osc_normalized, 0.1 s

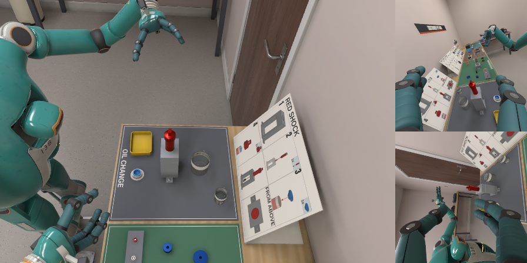R 373 -306 333, 47 86 -20, 11 -28 -95, 49, tips 0 -34 146, 12 32 147, -12 32 147. L 477 182 395, 21 -97 -13, -89 -14 -43, 126, tips 0 75 145, 12 -74 147, -12 -74 147. Base. Camera 543 -592 972, 7 62 -78, 100 -2 7

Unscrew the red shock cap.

[0.048, 0.092, -0.002, 0.062, 0.179, 0.039, 0.21, 0.000, 0.000, 0.000, 0.000, 0.000, 0.000, 0.000, 0.000, 0.000, 0.000, 0.000, 0.000, 0.000, 0.000, 0.000, -1.00, 0.000, 0.000, 0.000, 0.000, 0.000, 0.000, 0.000, 0.000, 0.000, 0.000, 0.000, 0.000]
